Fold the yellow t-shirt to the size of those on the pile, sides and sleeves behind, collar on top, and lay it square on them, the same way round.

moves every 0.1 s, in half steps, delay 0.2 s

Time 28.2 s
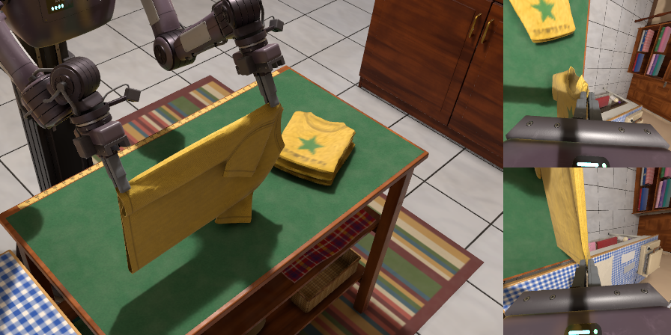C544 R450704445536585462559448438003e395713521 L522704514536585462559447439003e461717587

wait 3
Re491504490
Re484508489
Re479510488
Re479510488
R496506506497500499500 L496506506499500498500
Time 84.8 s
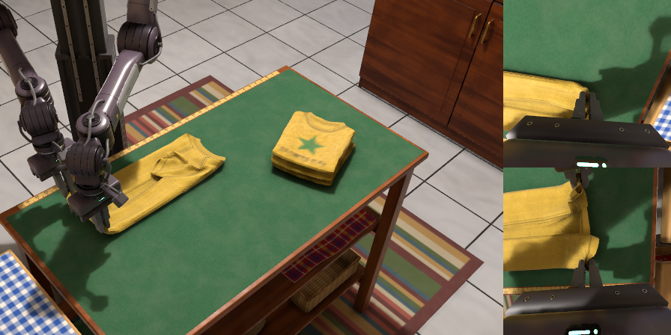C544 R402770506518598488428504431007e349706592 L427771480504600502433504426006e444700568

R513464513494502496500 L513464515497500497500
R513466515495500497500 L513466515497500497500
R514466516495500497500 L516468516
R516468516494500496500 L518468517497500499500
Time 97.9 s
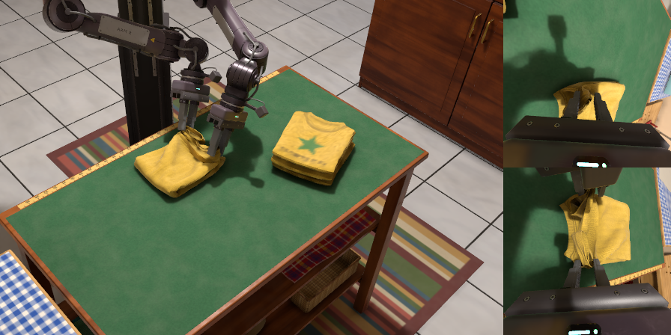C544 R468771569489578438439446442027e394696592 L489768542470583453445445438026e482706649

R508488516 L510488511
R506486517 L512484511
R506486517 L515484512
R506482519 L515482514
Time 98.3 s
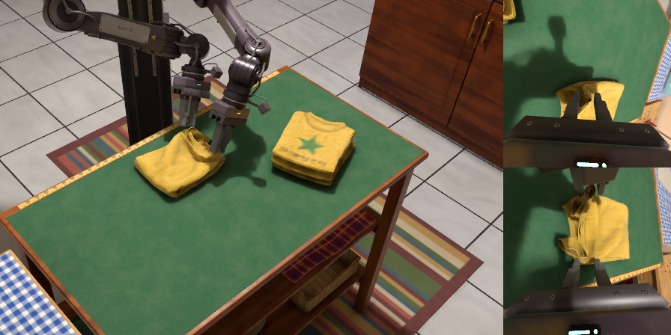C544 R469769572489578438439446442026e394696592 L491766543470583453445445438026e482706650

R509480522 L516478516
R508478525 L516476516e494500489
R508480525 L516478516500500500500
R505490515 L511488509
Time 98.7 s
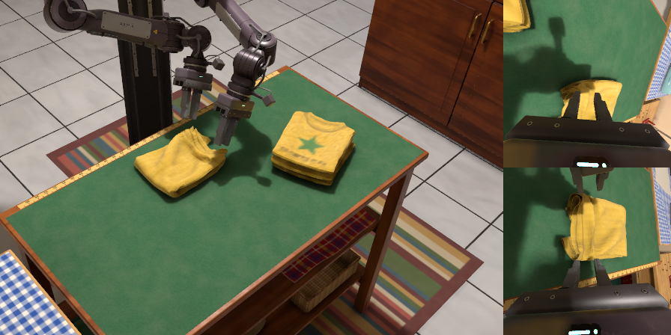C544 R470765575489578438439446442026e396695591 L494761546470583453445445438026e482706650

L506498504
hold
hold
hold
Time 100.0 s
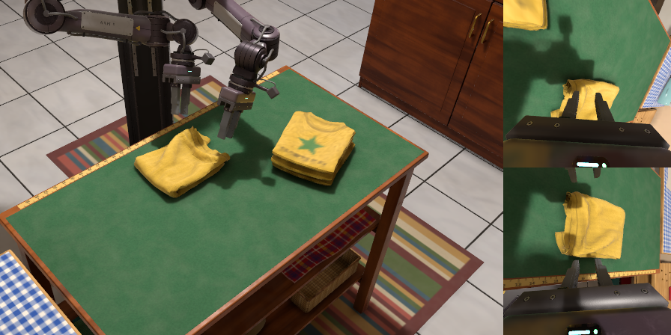C544 R463760572497583445448451430029e381695587 L496757547474586456455449427030e479706646

R470494468515480501500 L501496497513480506500e509504476
R472496467515478501500 L502498499515478506500e512504479
R475496470515476501500 L502500499515476506500
R478498472515476501504 L499502498512476504504
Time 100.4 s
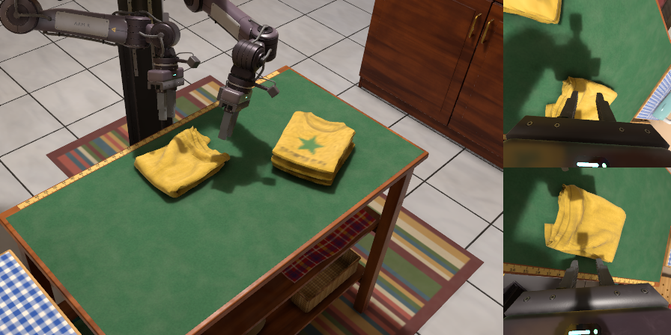C544 R456758564504589455460460418033e366699594 L495756546477589461469455416034e478706643

R480502471511474503500 L499502498509474503500
R484502470507472502500 L499500498511472503500
R487500468503470503500 L499500498511472503500
R489502468504470505504 L501502497509472503504
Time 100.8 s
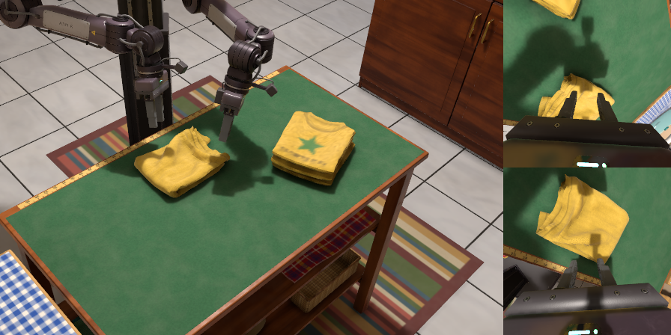C544 R450757557510594467478470407037e362703609 L495756545481592466488463408038e477706641

R489502468504470505500 L501502497511472503500
R492502469504468505500 L499502498511472503500
R492502469504468505500 L497502499509472503500
R494500468503470503504 L497502499509472503504
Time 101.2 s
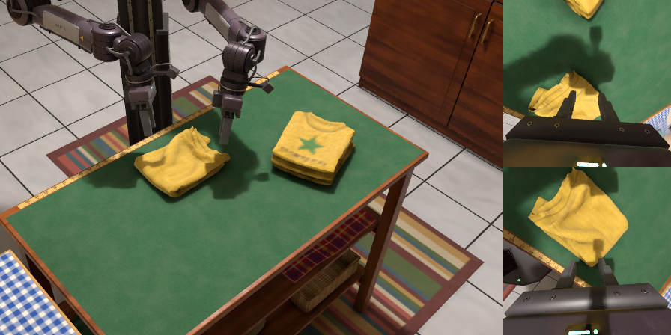C544 R447757549515595473501473404041e366706616 L495756544486595471509472405042e477706642

R497500472505470503500 L499500498511472501500
R498502473505472503500 L497502499511476501500
R499502485501484504500 L500502500505486503500
Re506496481
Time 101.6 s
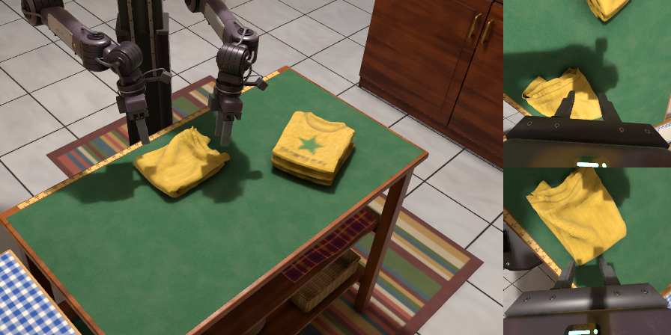C544 R445757542518596481525477406045e375706617 L494756543491597476531480407046e479706642

R502500499500498500500e501496477 L501500502500498500500
R501500489500490500500 L498500501503490501500
R501502478503480503500 L498502501507480502500
R504502475506474504500 L497502499509476501500
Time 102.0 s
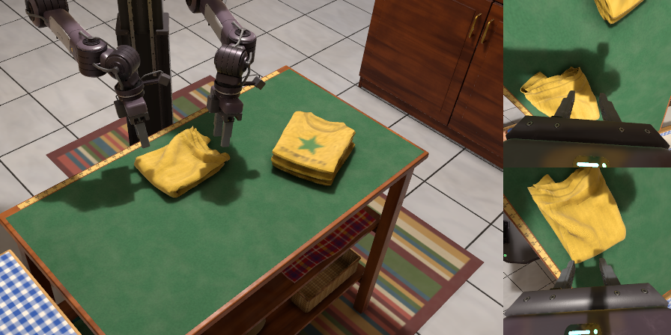C544 R444757540518597483533478408045e377706614 L493756543491597478537483409046e479706641

R505500477503474503500 L497502499509478501500
R506500479503476503500 L497502499509478503500
R504500482503476503500 L496502499508478504500
R507500483503478503500 L496502501507482502500
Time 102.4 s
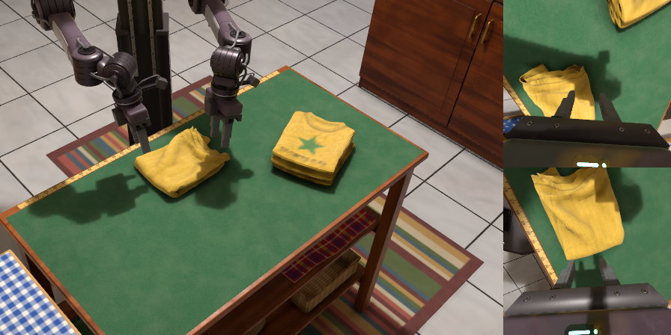C544 R445757534519598489549481415045e383704609 L492756542494598483552489415046e481706640

R508502485503482503500 L498502501506484500500
R510502486501484502500 L498502501506484500500
R509502489501484502500 L498504501505486503500
L498502501503492501500
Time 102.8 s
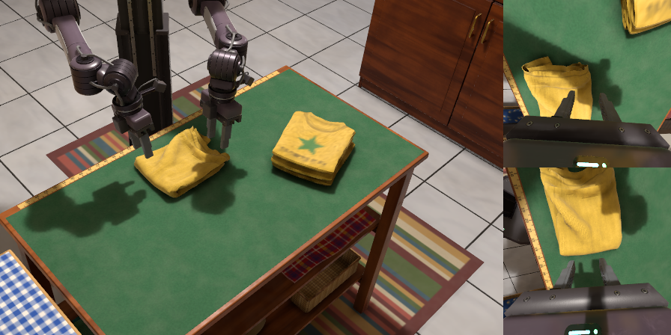C544 R446757530518598495563485424045e389702602 L491757541495599488564494423046e482707638

R503500501
R501500504500500500500 L501500504
hold
hold
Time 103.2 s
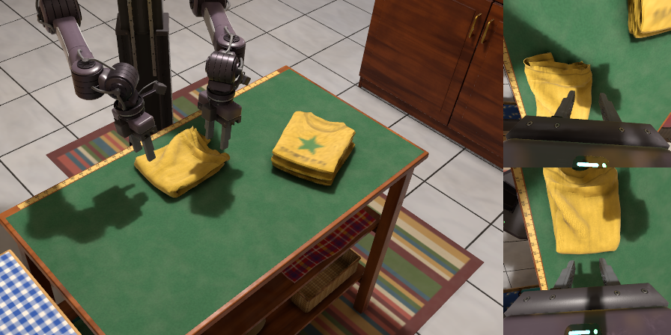C544 R446757528518598497568486428045e390700599 L491757541495599490569496428046e482707637

hold
L501502502
R496502501 L498502501 B500500502
R492500501500502500500 L493502498501502502500 B500500505
R490500501500504500500 L491500497501504502500 B500500507
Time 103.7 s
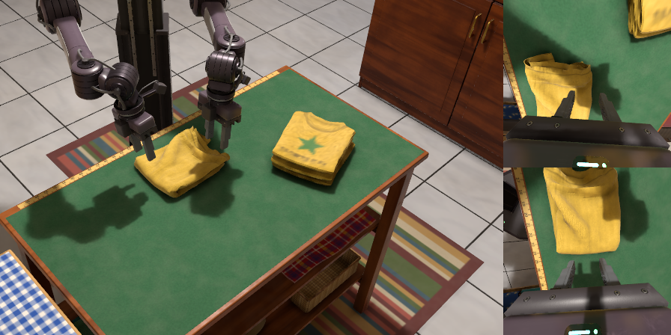C544 R447757528518598497568486428045e390700599 L490757541495599490569496428046e482707637

R485502501 L487500494498504501500 B500500509
R481502500498504501500 L485502492498504501500 B500500512
R478500499498506501500 L482502491500506500500 B500500514
R475502500501508502500 L477500489500508500500 B500500516
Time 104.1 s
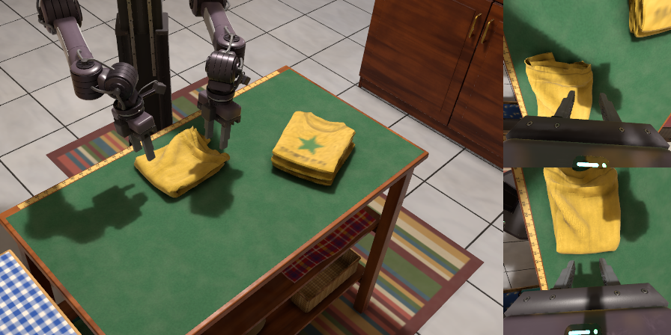C544 R446757528518598497568486429045e390701599 L490757541495599490569497428046e482707637

R470502499501508502500 L475502487500508500500 B500500517
R468500498500506500500 L472502486500508500500 B500500519
R465502497500508500500 L472500486500508500500 B500500520
R466502499500508500500 L470500485500508500500 B500500521
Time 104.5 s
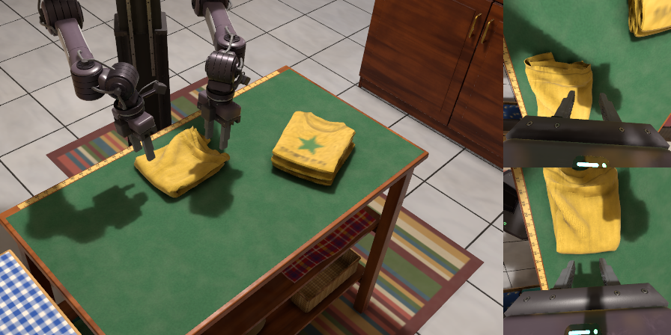C544 R446757528517598497568486428045e391702599 L490757541495599490569497427046e484707637

R464500499500508500500 L468502485498508501500 B500500522
R463500497500510500500 L467502484498508501500 B500500523
R463502497501510502500 L467502484501510502500 B500500523
R463502497501510502500 L467500484501510502500 B500500523
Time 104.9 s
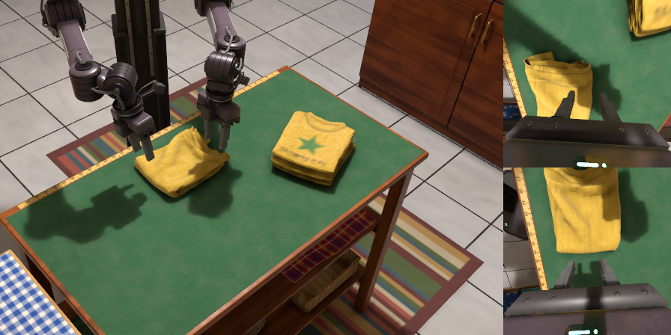C544 R446757528518598497568485428045e392703599 L490757541495599490569496427046e485707637

R464502499500508500500 L467500484498510501500 B500500523
R464500499498508501500 L468500485498508501500 B500500522
R464500499498510501500 L470500485500508500500 B500500521
R466502499500508500500 L470502487500508500500 B500500520
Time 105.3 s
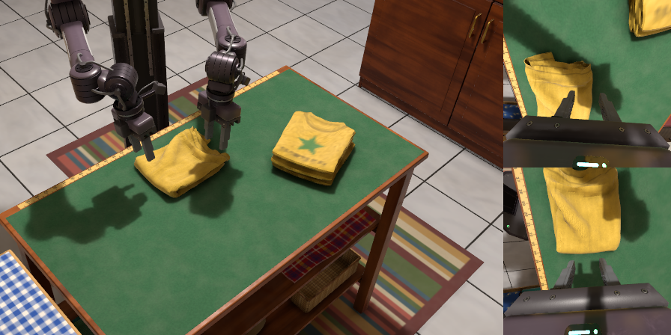C544 R446757528518598497568486428045e395704600 L490757541495599490569497427046e486706637

R470502497500506500500 L473502488500508500500 B500500519
R472500499500508500500 L475500487500508500500 B500500517
R475500500500508500500 L477500489498506501500 B500500516
R479500501 L479500492498506501500 B500500514
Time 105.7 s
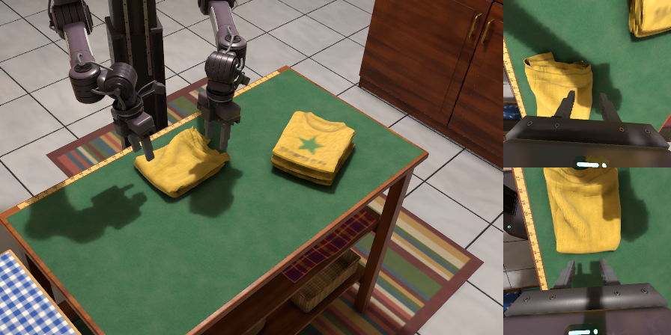C544 R446757528518598497568485429045e396705600 L490757541495599491569496427046e487706637

R482502502501504502500 L484500495 B500500512
R484502501501504502500 L488500496501504502500 B500500509
R490502501 L491502497 B500500507
R494502502500502500500 L494502500500502500500 B500500505
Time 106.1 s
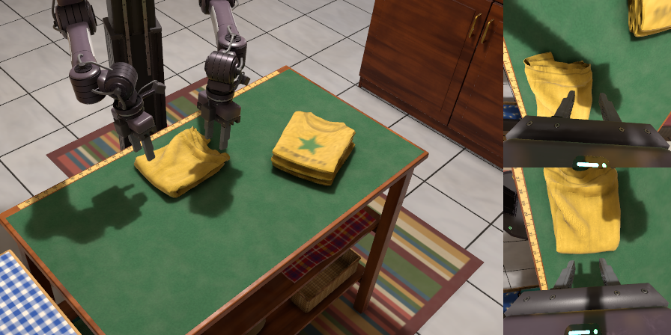C544 R446757528518598497568486428045e398705601 L490757541495599490569496428046e488705638

R496500501
L501500504
hold
hold
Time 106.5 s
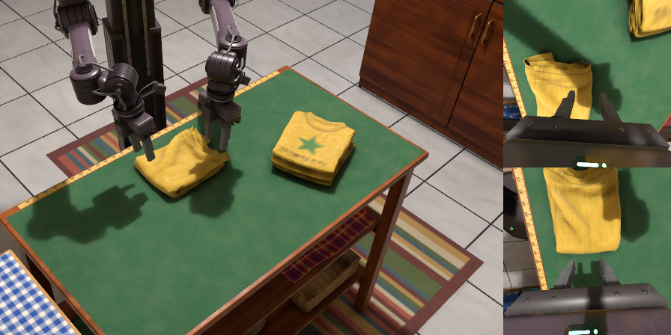C544 R446757528518598498568486428045e399705601 L490757541495599490569497427046e488705638

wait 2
Le512494473
hold
Le516490467
hold
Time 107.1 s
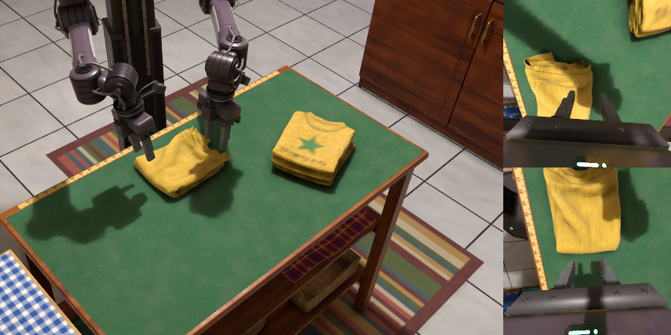C544 R446757528518598498568486428045e399705601 L490757541495599490569497427046e488705637

Le518488467
R503502501
R509504497503500503500 L501502502501500502500
R517504494504500505500 L499504503503500503500
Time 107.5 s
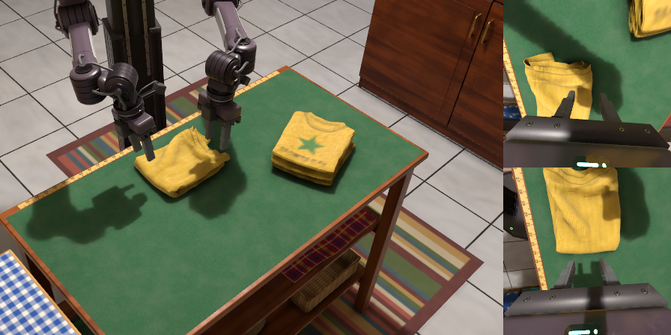C544 R446757528518598497568486428045e399705601 L490757541495599490569496427046e490704634

R523506492504500505500e513492468 L499506503503500503500
R524508490506500506500 L499508503503500503500e510490472
R528508489506500506500 L499508503503500503500
R531506486504500507500 L501508502504500505500
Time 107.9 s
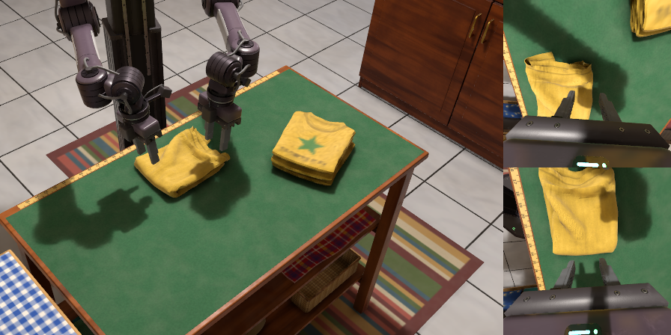C544 R449758526515599500569490428045e401704597 L490758541493599492569499428046e490703632

R531508486507500508500 L500508500504500505500
R529508486507500508500 L498508501503500503500
R530508488506500506500 L497508503503500503500
R528506489506500506500 L499506503503500503500
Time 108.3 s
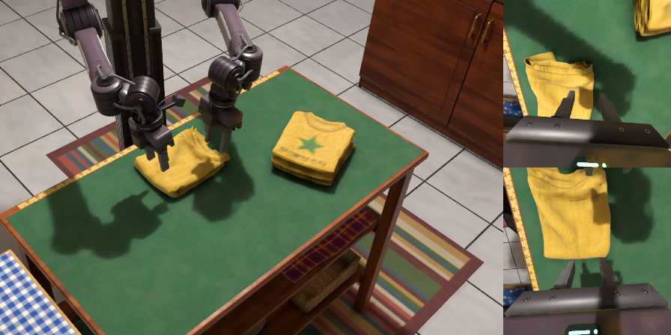C544 R456760522509599506569498428045e405701589 L490759540491599495569503428046e490702629

R526506489504500507500 L499506503503500503500
R524506490504500505500 L499506503501500504500
R520504491504500505500 L499504503501500504500
R513502496503500503500 L499504504
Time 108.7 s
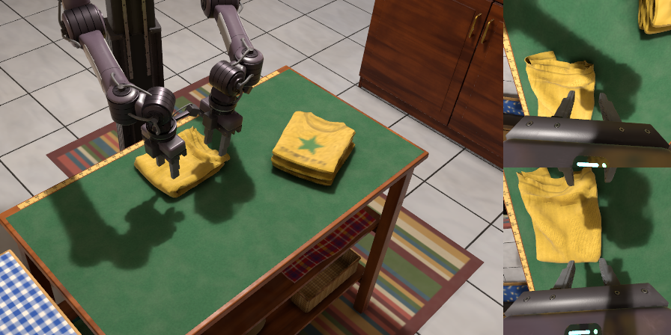C544 R462761518504599511569505428045e409696579 L489761540488599498569506428046e490701627

L501502504501500502500
hold
hold
hold
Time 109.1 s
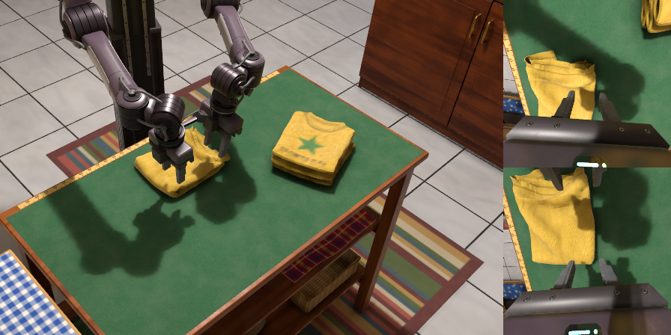C544 R465762516502599514569509428045e411693575 L489762540486599499569509428046e490701626

hold
R501500504
R502498506 L499498503
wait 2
L499500504
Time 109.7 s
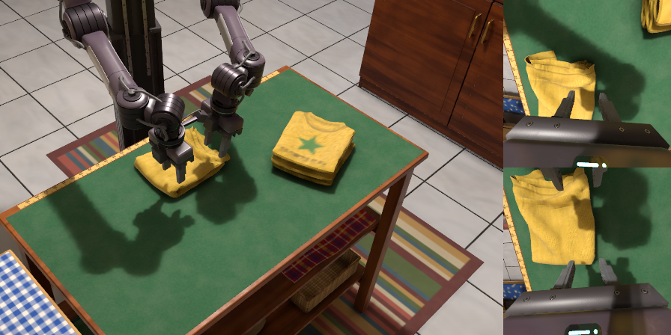C544 R465762516502599513569509428045e411693575 L489762540486599499569509428046e490701626

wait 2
R499506504 L499506504
R499512504 L499514504
R499518504 L501520504
R499522504 L501522504
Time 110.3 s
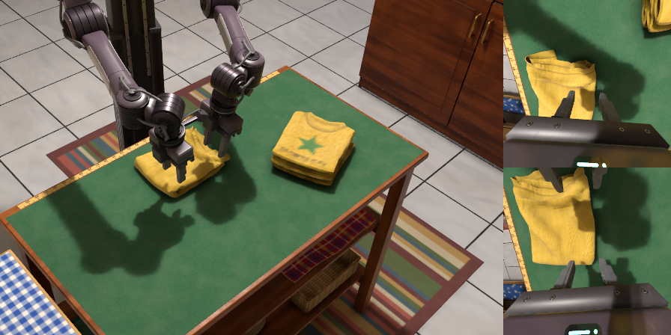C544 R465762517502599514569509428045e411693575 L489762540486599499569509428046e490701626

R500524506 L499524503
R498526507 L497526503
R497526505 L499528504
R499526504 L499528504500502500500
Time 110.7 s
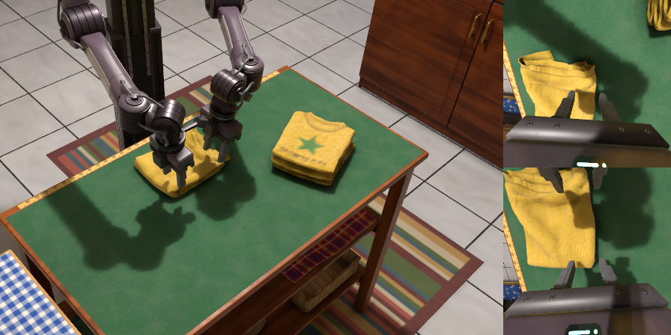C544 R465767517502599514569509428045e409693573 L489767540486599499569509428046e493701627

R502524506 L499526504
R500524506 L499524504500500500500
R497520505 L499520504
R497516505 L501516504
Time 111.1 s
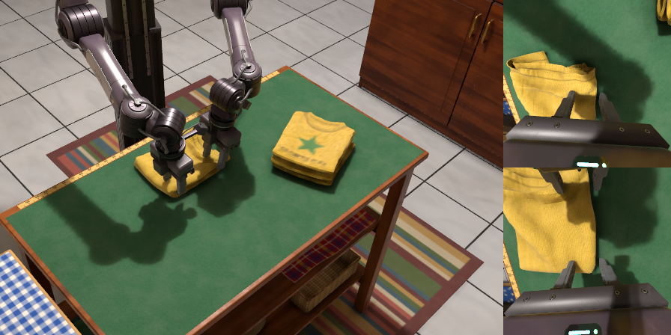C544 R465773517502599514569509428045e409692572 L489773540487599499568509427046e496701626

R497508505 L499510504
hold
hold
hold
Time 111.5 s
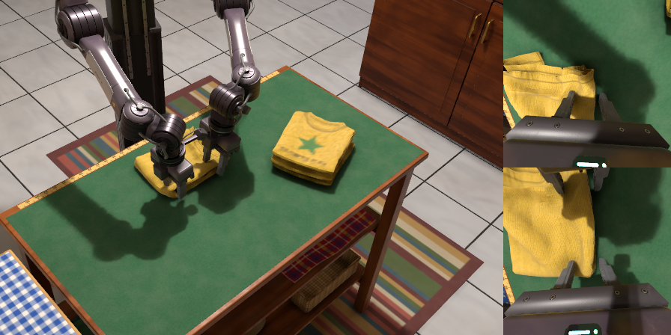C544 R465777517502599514569509428045e409691571 L489777540487599499568509428046e498700626

hold
R499500504
R499502504 L499502503
R499502504 L499506503
R499502504 L499508504
R500504506 L501506504
